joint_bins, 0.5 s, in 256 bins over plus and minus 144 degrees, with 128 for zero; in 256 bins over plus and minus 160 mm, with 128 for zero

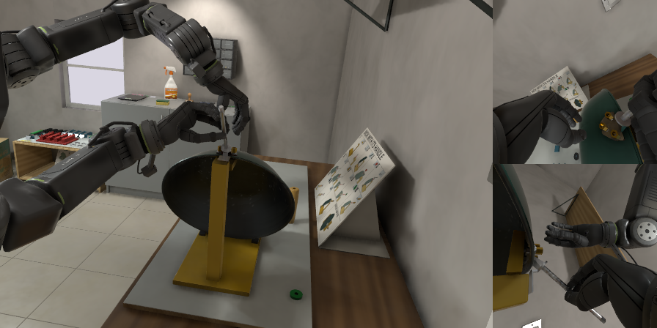R joints 63 9 -84 99 -45 -63 44, 571 131 364, 99 -6 -10, 11 72 69, 3, tips 13 30 104, 17 46 105, 3 46 106, -11 46 102, -24 42 92. L joints 125 46 -123 105 74 -72 85, 570 241 341, 0 0 -100, -91 -42 0, 12, tips 13 -27 105, 18 -52 105, 3 -52 105, -11 -52 102, -23 -54 92. Torso joints 784. Base. Camera 701 -531 538, -11 94 -33, 99 15 8

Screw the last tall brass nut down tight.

128 126 128 128 129 125 126 0 128 128 128 128 128 128 128 128 128 128 128 128 128 128 128 128 128 128 128 128 128 128 39 128 128 128 128 128 128 128 128 128 128 128 128 128 128 128 128 128 128 128
